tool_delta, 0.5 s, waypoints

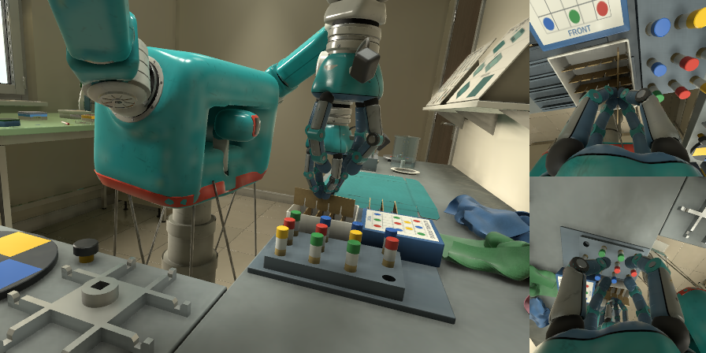R 97 64 406, 0 100 0, -65 0 76, 31, tips 0 -22 123, 22 0 123, 0 22 123, -22 0 123. L 123 152 589, 1 100 1, 25 1 -97, 1, tips 0 7 123, 7 0 123, 0 -7 123, -7 0 123. Base. Camera 250, 2 22 98, 100 -8 0

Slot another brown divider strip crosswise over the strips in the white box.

R500500500500500500501t500500500i499500499m500500499r501500499 L500502511500499481499t500488493i480500486m500518487r519500487 B500500500
